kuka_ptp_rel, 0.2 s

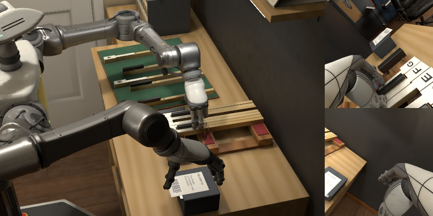R joints 48 128 -35 123 110 -54 25, 471 -513 287, 0 0 -100, 100 0 0, 104, tips 9 -10 133, 25 112 135, 7 113 135, -11 113 131. L joints 78 36 -64 102 90 -56 -13, 614 -83 81, 9 -6 -99, 2 100 -6, 21, tips 15 -31 134, 26 -69 136, 7 -68 136, -11 -45 65. Torso joints 592. Base. Camera 228 -1284 1152, 17 76 -63, 97 -23 -1

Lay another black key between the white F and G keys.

R: PTP_REL {A1 0.04, A2 0.07, A3 -0.06, A4 0.03, A5 0.05, A6 0.05, A7 -0.04}
L: PTP_REL {A1 0.80, A2 0.31, A3 0.69, A4 0.14, A5 0.84, A6 -0.75, A7 0.24}
L: GRIP(22.2)
L: SET_thumb({thumb_x 0.4, thumb_y -0.9, thumb_z -0.2})
L: SET_middle({middle_x 0.0, middle_y 0.2, middle_z -1.0})
L: SET_ring({ring_x 0.0, ring_y 2.2, ring_z 3.4})
